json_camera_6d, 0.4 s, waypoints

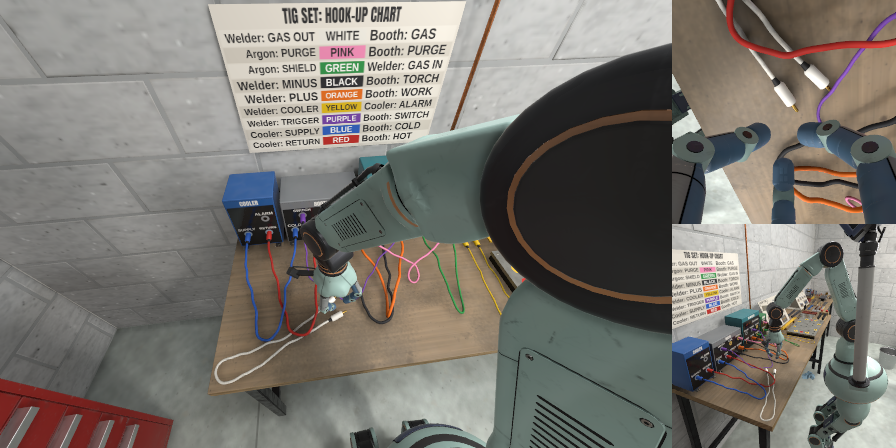R 3 184 603, 6 68 73, 56 -63 53, 26, tips 0 -21 147, 18 10 147, -18 10 146. Base. Head -8 46. Camera 685, 0 -69 -72
{"arm": {"position": [0.003, 0.184, 0.603], "rotation": [-0.824, -0.379, 0.421, 0.563, -0.631, 0.534], "gripper": 0.026, "thumb": [0.000, -0.021, 0.147], "index": [0.018, 0.010, 0.147], "middle": [-0.018, 0.010, 0.146]}, "base": [0.000, 0.000, 0.000], "head": [-0.138, 0.803]}

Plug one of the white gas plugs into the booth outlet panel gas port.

{"arm": {"position": [-0.010, 0.199, 0.636], "rotation": [-0.893, -0.294, 0.340, 0.446, -0.681, 0.581], "gripper": 0.025, "thumb": [0.000, -0.020, 0.147], "index": [0.018, 0.010, 0.147], "middle": [-0.018, 0.010, 0.146]}, "base": [0.000, 0.000, 0.000], "head": [-0.137, 0.803]}
